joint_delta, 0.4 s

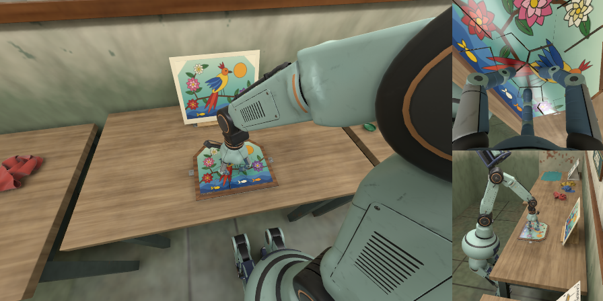R joints -20 5 123 -6 43 78, 334 120 34, -1 -1 -100, 59 -81 0, 45, tips 0 -31 146, 25 15 145, -26 15 146. Torso joints 172. Base. Head -10 55. Camera 50 197 561, 57 -10 -82, -17 -98 0

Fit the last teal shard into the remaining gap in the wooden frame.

R500495498501508499506t500498501i503501501m498501501 E500500
